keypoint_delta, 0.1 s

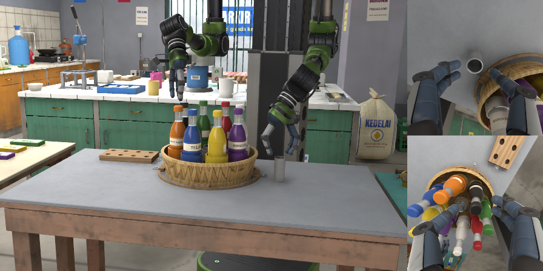R -84 191 1433, 0 100 -1, -26 1 97, 58, tips 0 -38 145, 12 37 146, -12 37 147. L 247 346 1301, 0 100 0, -95 0 -32, 51, tips 0 35 145, 12 -33 146, -12 -34 147. Base. Camera 1210, 0 23 97, 100 -1 0

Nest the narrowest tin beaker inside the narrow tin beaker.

R452515545486500495511499508t500500500i500500500m500500500 L500500500505500501496500498t500500500i500500500m500500500 B500500500
